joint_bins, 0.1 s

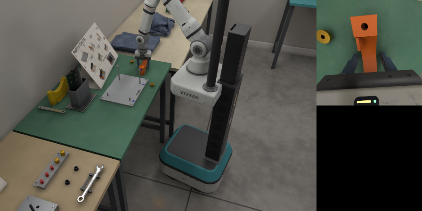R joints 0 39 126 -1 15 68, 477 2 17, 1 -1 -100, -92 -39 0, 60. Torso joints 577. Base. Camera -450 1422 1134, 37 -65 -66, -87 -49 0

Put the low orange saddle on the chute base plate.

128 128 128 128 128 128 47 128 128 128 128
